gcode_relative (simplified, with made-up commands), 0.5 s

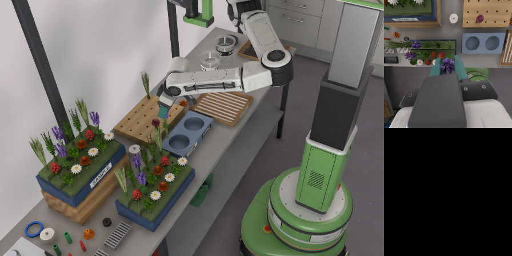R 466 390 1124, 34 6 -94, 19 -98 0, 31. Base. Camera -285 1319 2192, 40 -59 -70, -85 -52 -5

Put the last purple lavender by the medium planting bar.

G91 G1 X-1.0 Y0.7 Z-96.4 A0.0 B0.0 C0.0 S29.6
